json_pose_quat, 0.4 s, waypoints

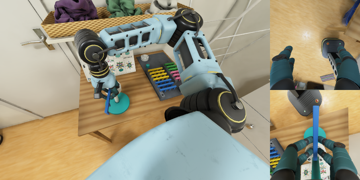R 361 -92 229, 2 0 -100, 58 81 1, 6, tips 18 -10 130, 19 12 131, -19 12 130, -19 -11 130. L 354 379 236, 0 0 -100, 0 -100 0, 112, tips 19 66 131, 19 -66 131, -19 -66 131, -19 66 131. Base. Head -38 54. Camera 111 -44 572, 46 -36 -81, -62 -79 0
{"right": {"position": [0.361, -0.092, 0.229], "rotation": [0.009, 0.305, 0.952, 0.005], "gripper": 0.006, "thumb": [0.018, -0.010, 0.130], "index": [0.019, 0.012, 0.131], "middle": [-0.019, 0.012, 0.130], "ring": [-0.019, -0.011, 0.130]}, "left": {"position": [0.354, 0.379, 0.236], "rotation": [0.001, 1.000, 0.000, -0.001], "gripper": 0.112, "thumb": [0.019, 0.066, 0.131], "index": [0.019, -0.066, 0.131], "middle": [-0.019, -0.066, 0.131], "ring": [-0.019, 0.066, 0.131]}, "base": [0.000, 0.000, 0.000], "head": [-0.663, 0.943]}

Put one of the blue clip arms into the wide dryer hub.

{"right": {"position": [0.361, -0.091, 0.224], "rotation": [0.011, 0.300, 0.954, 0.006], "gripper": 0.000, "thumb": [0.018, 0.006, 0.123], "index": [0.019, -0.014, 0.117], "middle": [-0.019, -0.013, 0.116], "ring": [-0.019, 0.012, 0.117]}, "base": [0.000, 0.000, 0.001], "head": [-0.654, 0.942]}
